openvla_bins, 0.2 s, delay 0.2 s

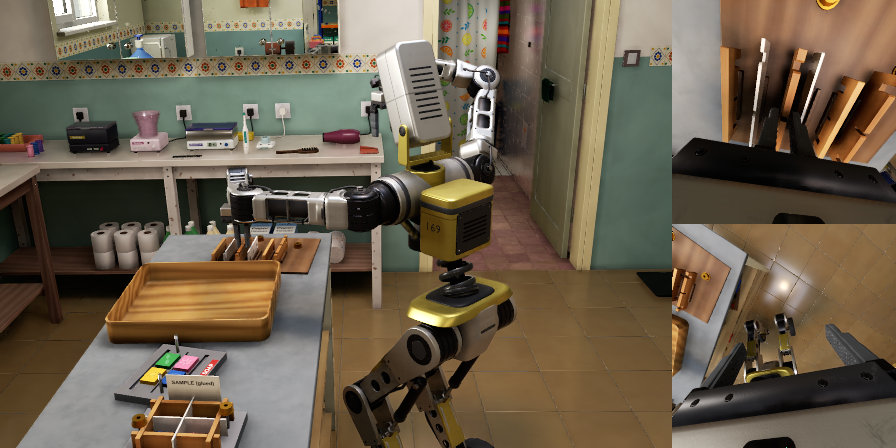R 164 -290 2091, 3 94 35, 75 -25 61, 110. L -284 58 2075, 3 94 35, 99 2 -13, 16. Base. Camera 831, -3 -94 -35

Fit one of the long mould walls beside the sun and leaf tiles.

128 128 128 128 128 128 255 128 128 128 128 128 128 38 128 128 128
